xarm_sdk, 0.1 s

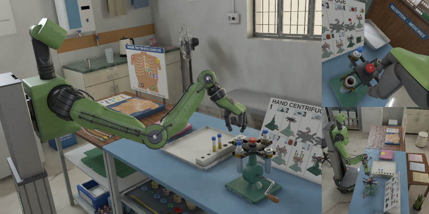R 589 -503 262, 1 1 -100, 47 -88 0, 16, tips 15 25 124, 16 68 125, 7 43 73, -10 40 66. Base. Camera -236 -1354 791, 48 81 -33, 84 -54 -10
arm.set_servo_cartesian([588.6, -502.8, 262.0, -179.8, -0.7, 28.3])
arm.set_gripper_position(141)
arm.move_thumb(15.2, 24.8, 124.2)
arm.move_index(15.6, 68.4, 125.1)
arm.move_middle(6.7, 43.0, 73.0)
arm.move_ring(-10.1, 40.3, 65.7)
base.move(0.0, 0.0, 0.0)

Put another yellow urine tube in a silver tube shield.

arm.set_servo_cartesian([619.1, -447.1, 244.0, -180.3, -3.0, 35.8])
arm.set_gripper_position(146)
arm.move_thumb(15.4, 25.3, 124.3)
arm.move_index(15.6, 67.8, 125.1)
arm.move_middle(5.7, 43.9, 73.8)
arm.move_ring(-9.9, 40.1, 65.5)
